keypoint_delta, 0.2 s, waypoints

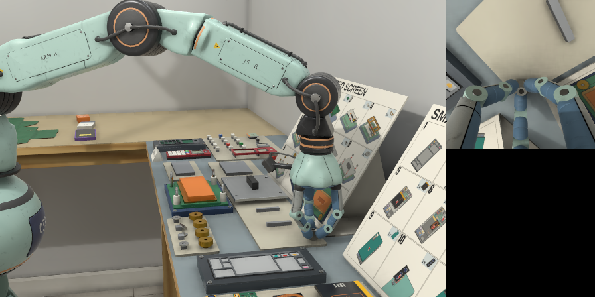R 164 383 942, 0 100 0, 82 0 57, 9, tips 0 -12 147, 12 7 146, -11 6 146. Base. Camera 410, 0 24 97, 100 1 0

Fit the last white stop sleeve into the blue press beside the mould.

R472470529507500505492500495t500506497i493496496m507496496 B500500500
